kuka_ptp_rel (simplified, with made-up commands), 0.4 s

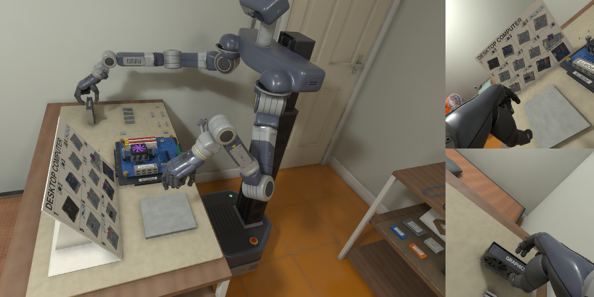R joints 39 78 -76 40 73 -52 -2, 710 -382 108, 0 0 -100, 100 1 0, 42, tips 15 18 124, 24 75 125, 6 76 125, -10 40 66, -21 39 60. L joints 64 39 -37 116 40 -106 0, 434 348 181, 0 0 -100, -100 0 0, 40, tips 15 -9 124, 15 -84 126, 6 -44 74, -10 -40 66, -21 -39 60. Torso joints 541. Base. Camera 601 965 797, -35 -73 -58, -93 34 14

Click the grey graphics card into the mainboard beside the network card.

R: PTP_REL {A1 -0.37, A2 -1.37, A3 0.07, A4 -0.83, A5 -0.54, A6 1.31, A7 -0.55}
L: GRIP(39.7)
